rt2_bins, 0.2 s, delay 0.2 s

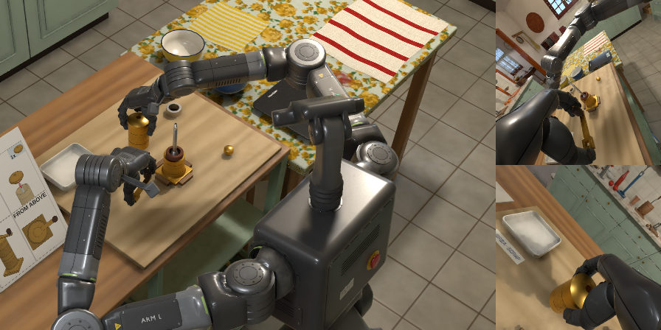R 633 -103 94, 0 0 -100, 97 26 0, 47, tips 15 14 125, 24 75 126, 6 76 126, -10 42 56, -22 42 51. L 404 137 241, 6 -20 -98, -29 93 -21, 68, tips 16 -6 124, 24 -94 126, 6 -85 125, -10 -43 56, -22 -42 51. Base. Camera -418 1008 1571, 37 -58 -72, -78 -61 9

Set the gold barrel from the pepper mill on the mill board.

0 128 128 123 128 128 128 171 128 128 128 128 128 128 128 128 128 128 128 128 128 128 128 128 128 128 128 128 128 113 128 128 128 128 128 128 128 128 128 128 128 128 128 128 128 128 128 128
